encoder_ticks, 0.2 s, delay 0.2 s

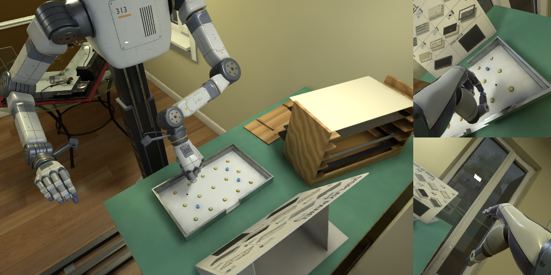R joints -42 34 20 111 10 19 28, 418 -420 172, 82 7 -57, 57 5 82, 96, tips 15 -12 123, 21 106 124, 4 106 125, -13 107 122, -28 104 102. L joints 42 6 -81 88 6 -81 78, 485 -88 49, 0 0 -100, -100 4 0, 2, tips 18 -34 106, 18 -56 108, 6 -45 63, -10 -43 56, -22 -42 51. Torso joints 880. Base. Camera 993 -363 763, -60 43 -68, 62 79 -5
1566,2431,2275,3308,2162,2259,2370,96,15,-12,123,21,106,124,4,106,125,-13,107,122,-28,104,102,2524,2116,1131,3046,2119,1123,2935,2,18,-34,106,18,-56,108,6,-45,63,-10,-43,56,-22,-42,51,880,0,0,2048

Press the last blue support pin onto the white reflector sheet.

1566,2431,2275,3308,2162,2259,2370,96,15,-12,123,21,106,124,4,106,125,-13,107,122,-28,104,102,2529,2051,1135,2910,2113,1196,2925,0,19,-45,101,20,-46,102,6,-45,63,-10,-43,56,-22,-42,52,880,0,0,2048
